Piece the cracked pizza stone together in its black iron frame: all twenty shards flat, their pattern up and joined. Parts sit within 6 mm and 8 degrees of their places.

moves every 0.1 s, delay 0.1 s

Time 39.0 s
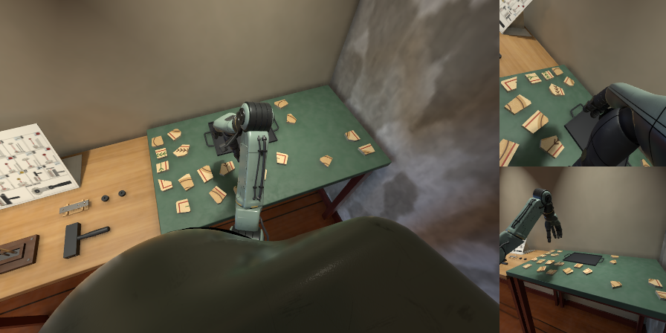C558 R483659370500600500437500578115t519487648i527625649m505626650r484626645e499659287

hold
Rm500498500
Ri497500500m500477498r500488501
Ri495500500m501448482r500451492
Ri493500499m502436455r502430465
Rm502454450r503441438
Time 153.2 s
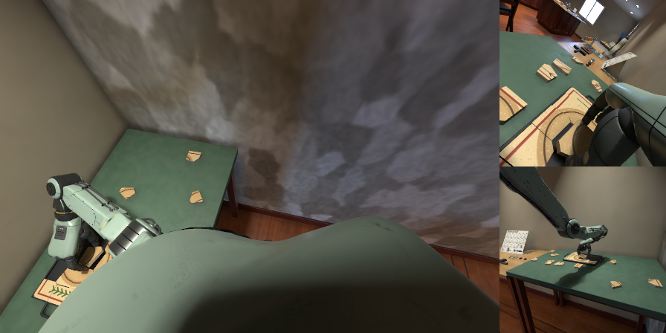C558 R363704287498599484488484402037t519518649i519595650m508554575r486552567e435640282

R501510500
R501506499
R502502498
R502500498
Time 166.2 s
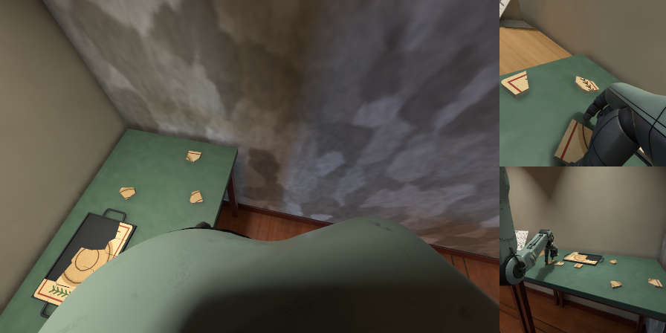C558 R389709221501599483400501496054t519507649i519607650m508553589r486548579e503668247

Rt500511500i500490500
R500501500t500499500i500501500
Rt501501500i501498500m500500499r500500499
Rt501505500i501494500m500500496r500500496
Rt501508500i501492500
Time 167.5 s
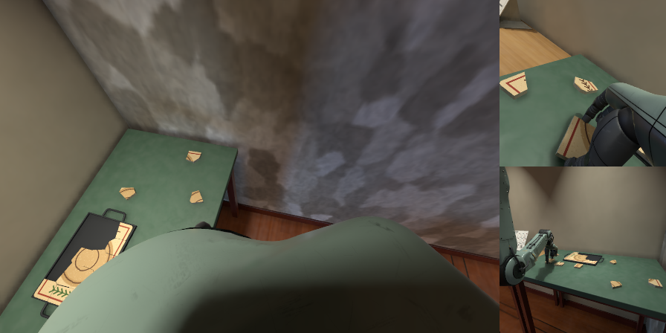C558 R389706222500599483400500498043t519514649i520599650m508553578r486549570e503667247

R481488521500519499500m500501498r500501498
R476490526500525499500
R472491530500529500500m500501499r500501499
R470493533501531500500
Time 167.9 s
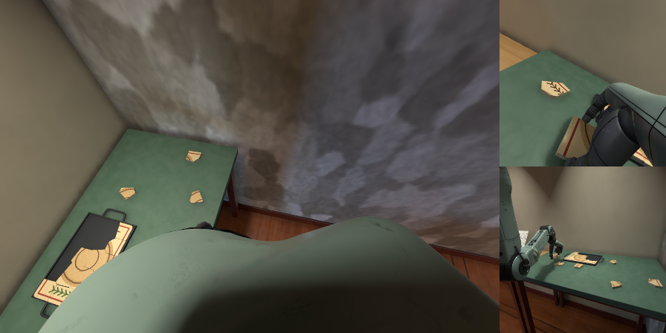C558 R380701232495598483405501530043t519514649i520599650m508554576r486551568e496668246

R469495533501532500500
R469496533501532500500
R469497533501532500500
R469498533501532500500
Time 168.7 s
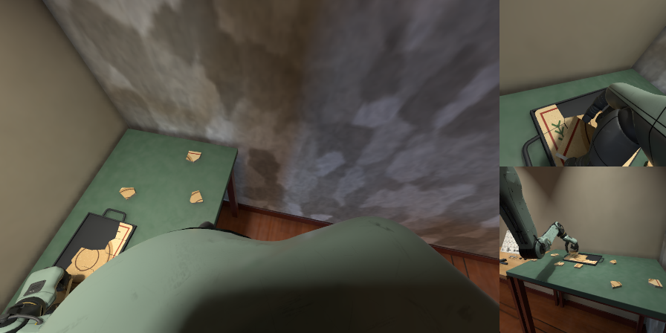C558 R351699262483598494472501596043t519514649i520599650m508554576r486551568e460662243

R474504527501526499500
R477505524501523499500
R481505520501520500500
R485506516501515501500
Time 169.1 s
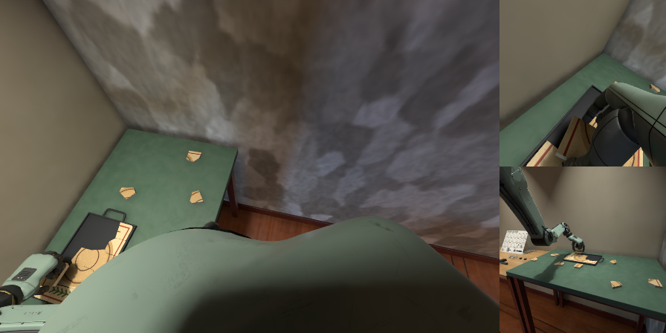C558 R340701273483599501511501599043t519514649i520599650m508554576r486551568e439651244

R490507511500510500500
R496504505500505500500
Rt502510500
hold
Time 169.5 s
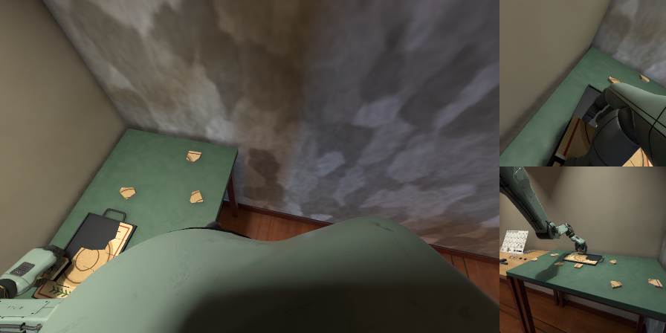C558 R337704278483599504524500597043t519514649i520599650m508554576r486551568e429644245

hold
hold
R500503500
R500506500
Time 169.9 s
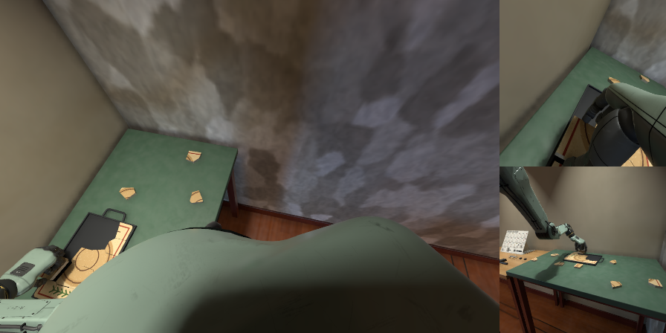C558 R336704277483598504524500597044t520514649i520599650m508554576r486551568e429644245

R500506500
R501504500
R501502499
R502501499
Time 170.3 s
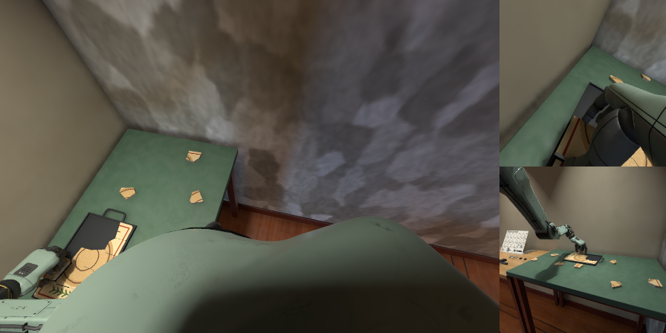C558 R337706277483598504524500597044t521514649i520599650m508554576r486551568e429644245

R502500499
R502500499499500500500
R502502501495500501500
R502504503491500502500
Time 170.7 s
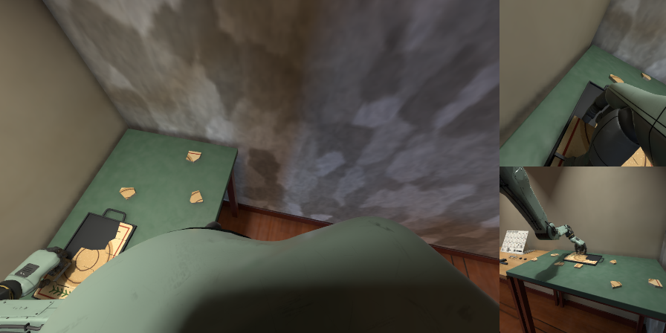C558 R337707277483598502523502597044t521514649i520599650m508554576r486551568e430645245

R501503503491500502500t499511499i500490500
R500502501494500502500
hold
hold
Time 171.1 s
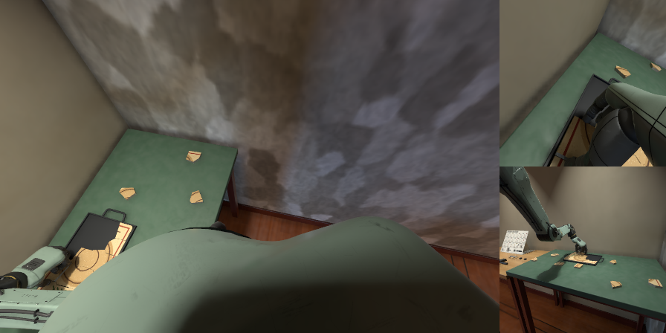C558 R337708277480598491523513596043t519514649i519600650m508554576r486551568e432646248

Rt501507500i501492500
R501499500t500502500i500497500
R501497501t500499500i500501500
R500495501
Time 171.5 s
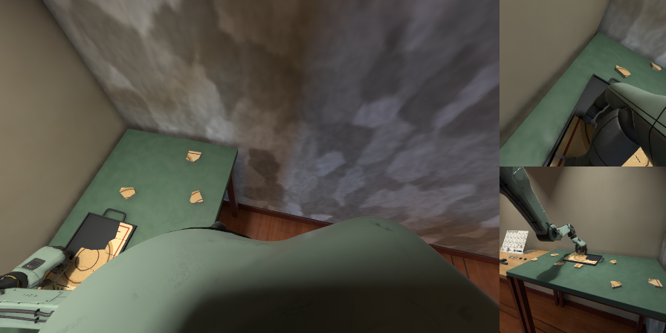C558 R337708277480598491523513596044t519513649i519600650m508554576r486551568e432646248

R500492500t500499500i500501500
R501488501500499500500t500497500i500502500m500499503r500499502
R504487507500493499500t500494500i500504500m500499507r500499506
R507488514500486499500t500495500m500500507r500497508
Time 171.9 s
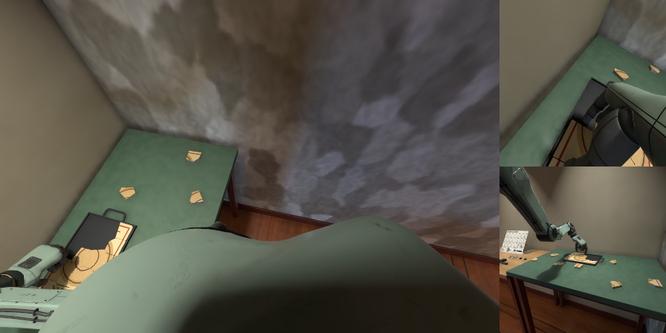C558 R338704278480598491521513597047t519511649i519602650m508553578r486551569e432647248

R511490522501479498500m500500507r500498508
R514492528502474498500m500500507r500499506
R515494529502471499500
R515495529502470499500r500500502
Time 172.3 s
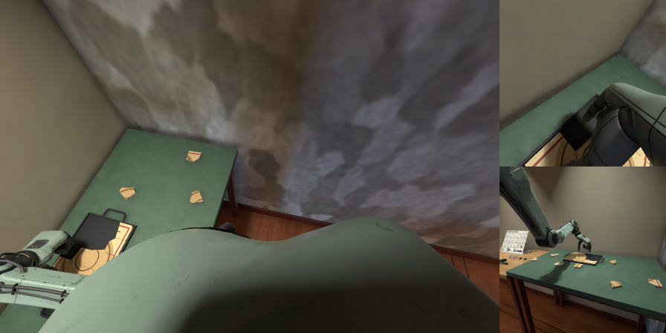C558 R343699288487598487487512599052t519507649i519605650m508553587r486548578e441652253

R515496529502471499500m500500501
R515497529502472499500
R515497528503472499500
R514498528503472499500
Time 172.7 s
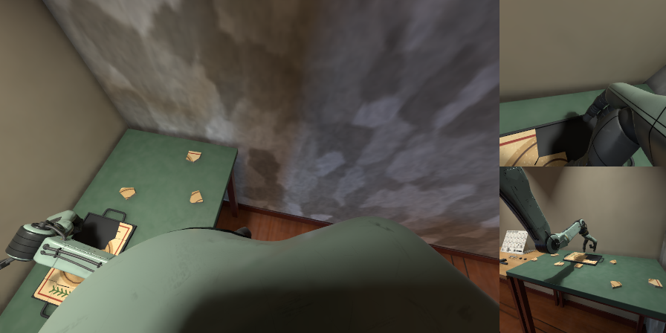C558 R350698301495599486446509583052t519507649i519605650m508553589r486548579e452657259

R514499527502473500500
R515499527502474500500
R515499527503473500500
R514500527502473501500
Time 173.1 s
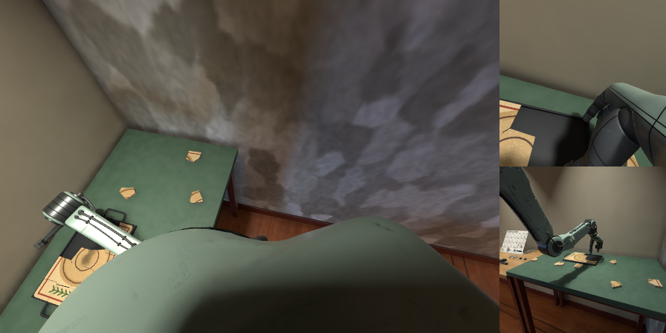C558 R356697313501599489416507554052t519507649i519605650m508553589r486548579e457658266

R514501526502473501500
R515501527502473501500
R515501527502472501500
R515502527502472501500
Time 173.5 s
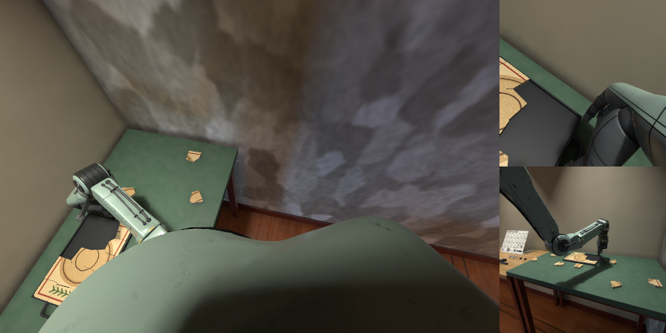C558 R363697325503600493401504514052t519507649i519605650m508553589r486548579e457656275

R515502528502472501500
R516503529502471502500
R516504529502471502500
R515505528501473502500
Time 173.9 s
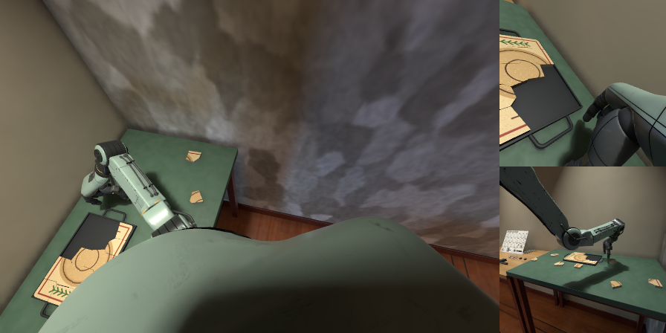C558 R370699338502600498405502470052t519507649i519605650m508553589r486548579e454649288

R513505525501476501500
R511507520501480501500
R508508514501485501500
R504505507500492500500
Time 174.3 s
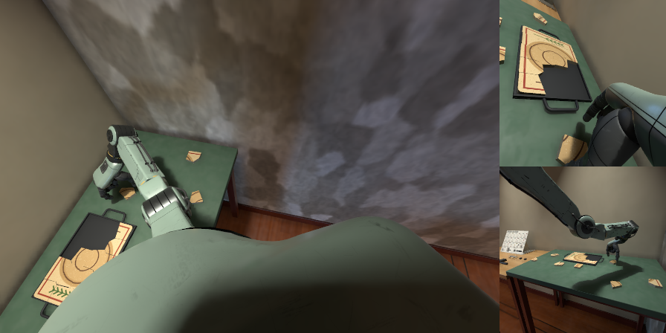C558 R375702348500600500421500439052t519507649i519605650m508553589r486548579e450637303

R501501503500498500500
R500500501
hold
hold
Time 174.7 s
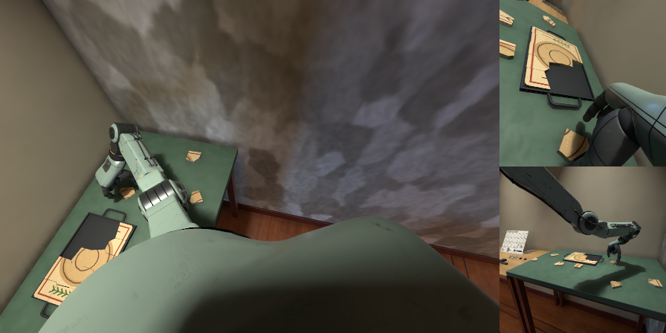C558 R376703350500600500423500436052t519507649i519605650m508553589r486548579e448634306

R500511499
R500521499t500504500i500496500
R501518500t500507500i500493500
R500510501t500510500i500490500
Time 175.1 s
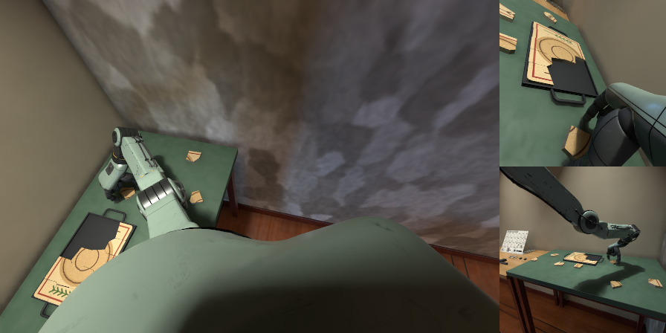C558 R376709349500600499423500436049t519509649i519603650m508553589r486548579e447633307

R500504500t500510500i500489500
Rt500510500i500489500
Rt500509500i501489500
Rt500510500i501494500
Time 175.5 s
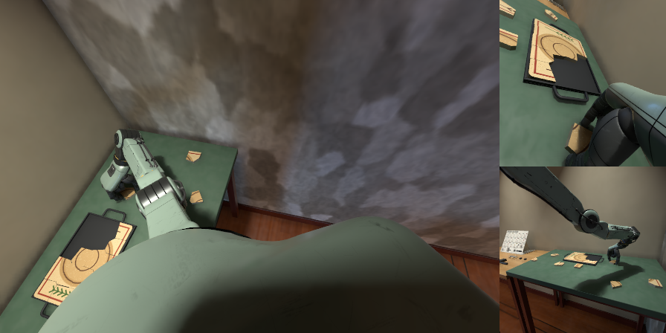C558 R376710349500600500423500436030t519521649i519589650m508553589r486548579e447632307

Rt500508500
Rt500501499i500495499
Rt501504498i501490498m500500497r500501497
Rt501507498i501487498m500500496r500500496
Rt501509498i501490498
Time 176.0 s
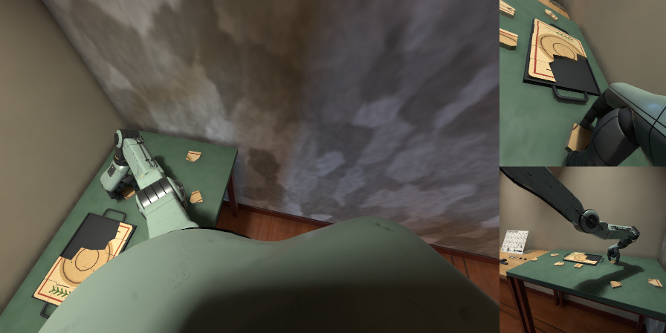C558 R376710349500600500423500436027t519523649i520586650m508553588r486549579e447632307

Rt501512498i501490498m500500496r500500497
Rm500500496r500500497
R500500500m500500496r500500497
Rm500500496r500501497
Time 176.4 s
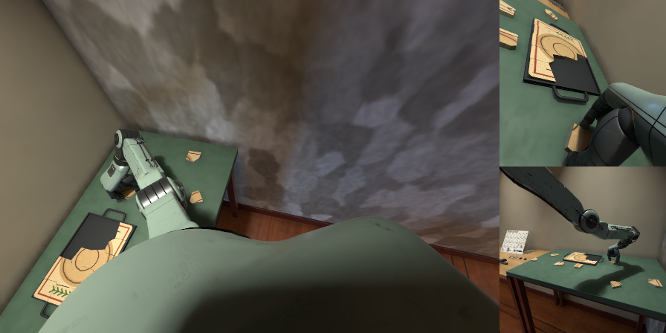C558 R376710349500600500423500436026t520523648i520585650m508553583r486549574e447632307

Rm500500496r500501497
R500498500
R500492500m500501497r500501497
R500485499500501500500
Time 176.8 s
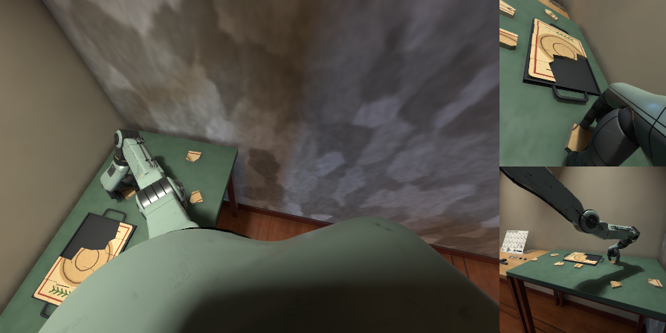C558 R376710349500600500423500436026t520523648i520585650m508553578r486550570e447632307

R498483492501504499500
R496484484501507498500r500501499
R494487476501509498500
R493490471501511498500
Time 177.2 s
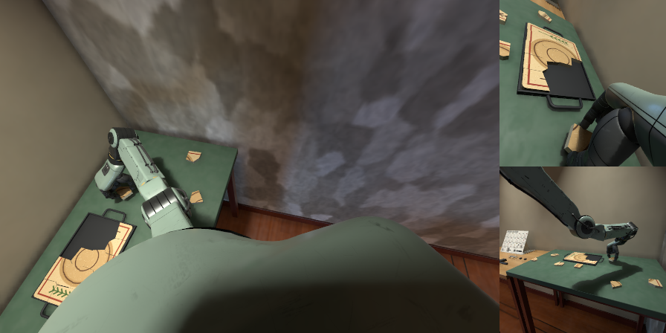C558 R375703346501600501419502441027t520523648i520585650m508554576r486551568e450639301

R493492468501513497500
R491493462501516497500
R489494455501519496500
R488496451501521495500
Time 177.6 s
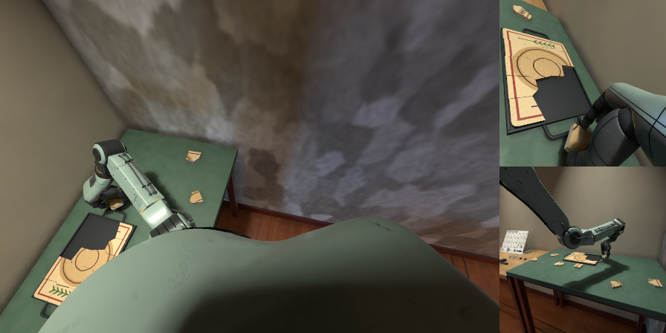C558 R372699332505600503409506459027t520523648i520585650m508554576r486551568e454650287

R487499449501522495500
R488503451501521496500
R489505456500519496500
R491508466500515497500
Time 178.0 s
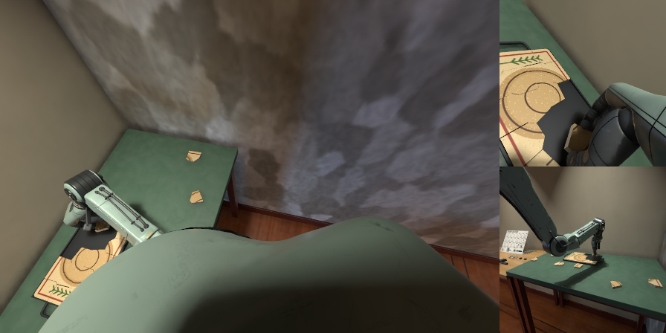C558 R367699310514599501401514491027t520523648i520585650m508554576r486551568e458658270

R494511478500509498500
R497508488499505499500
R499504496
hold
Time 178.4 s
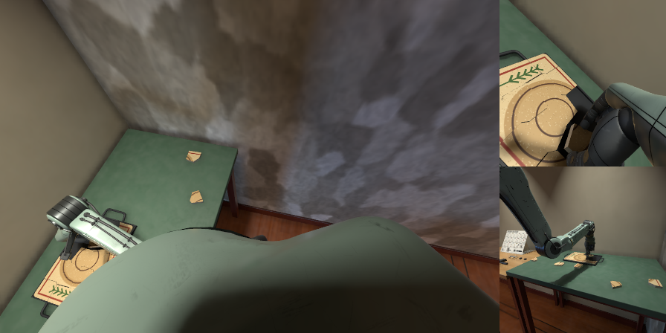C558 R364702298517598499402517507027t520523648i520585650m508554576r486551568e459660264

hold
hold
R500506500
R500512500
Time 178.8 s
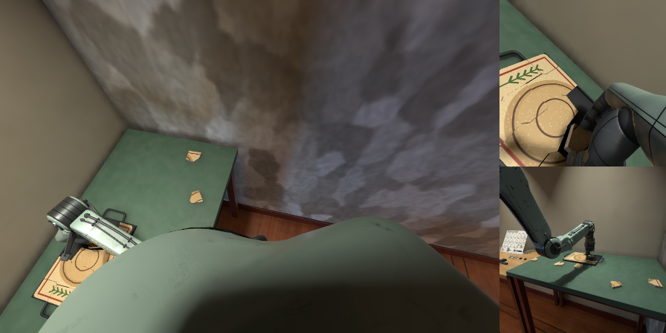C558 R364703298517598498402517507027t520523648i520585650m508554576r486551568e459660264

R501512500
R500509500
R501506499
R501502498
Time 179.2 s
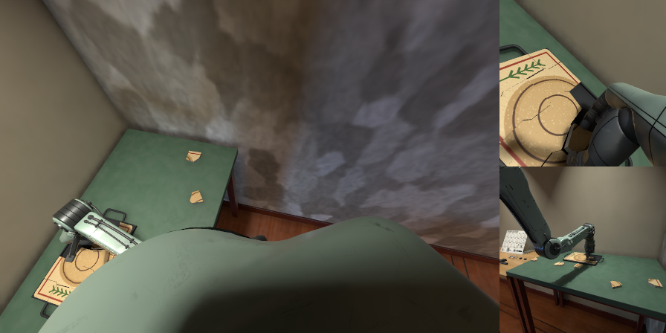C558 R364708298517598498402517507027t520523648i520585650m508554576r486551568e460660263

R501500498
R501500498
R501500499
hold
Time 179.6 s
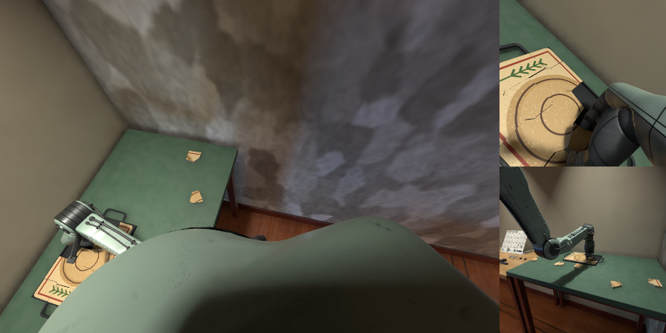C558 R365708298517599498402517507027t520523648i520585650m508554576r486551568e461660263

hold
Rt501505499i501495499
R500498500t500501500i500499500
R500497500t500499500i500501500
R500496500
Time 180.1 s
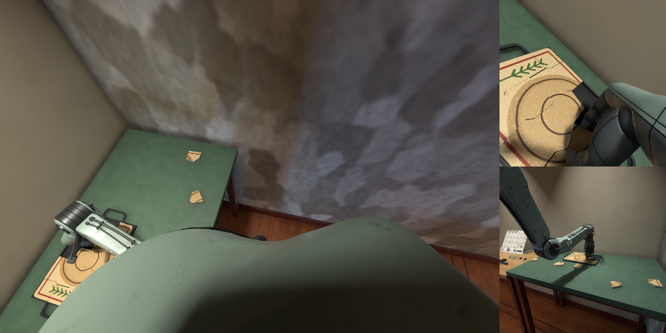C558 R365708297517598498402517507028t520523648i520585650m508554576r486551568e461661263

R500492500t500499500i500501500
R502487501t500499500i500501500m500500501r500500501
R510486505500504500500t500495500i500507500m500499506r500498505
R519487511500509501500t500492500i500510500m500498509r500499506
